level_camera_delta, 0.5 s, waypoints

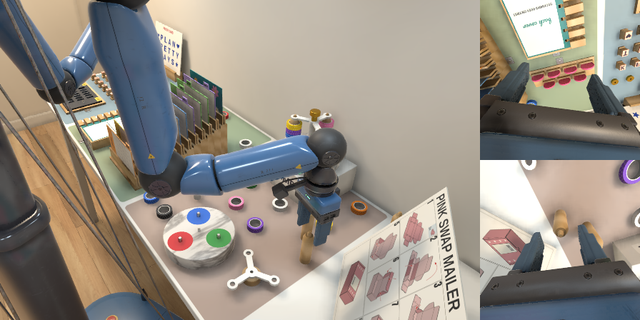R 169 606 576, 0 100 0, -42 0 91, 56. L -402 524 1221, 2 100 9, -23 -8 97, 94. Base. Camera 1573, 1 58 81, 100 -1 0

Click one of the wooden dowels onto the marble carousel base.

R498545500500500500483 L500500500 B500500500
